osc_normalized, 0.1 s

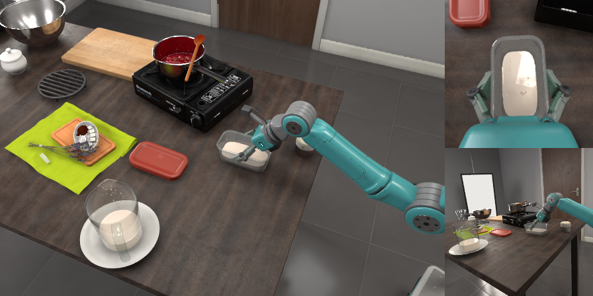R 1025 191 841, 63 21 -75, 32 -95 1, 90. Camera 524 828 1704, 46 -51 -73, -74 -67 0

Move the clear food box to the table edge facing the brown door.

[0.000, 0.000, 0.000, 0.000, 0.000, 0.000, -0.75]
